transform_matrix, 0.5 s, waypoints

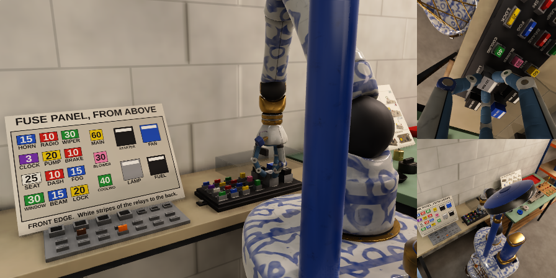R 437 -38 60, 1 0 -100, 98 20 1, 23, tips 0 -16 145, 18 9 145, -19 9 145. Base. Camera -384 394 376, 94 -27 -22, -29 -96 -3
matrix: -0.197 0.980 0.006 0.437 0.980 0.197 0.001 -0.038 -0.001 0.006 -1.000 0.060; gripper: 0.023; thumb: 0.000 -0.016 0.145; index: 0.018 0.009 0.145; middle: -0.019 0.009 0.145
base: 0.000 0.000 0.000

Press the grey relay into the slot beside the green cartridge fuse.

matrix: -0.197 0.980 0.006 0.437 0.980 0.197 0.001 -0.038 -0.001 0.006 -1.000 0.061; gripper: 0.008; thumb: 0.000 -0.006 0.140; index: 0.002 0.001 0.138; middle: -0.003 0.001 0.138
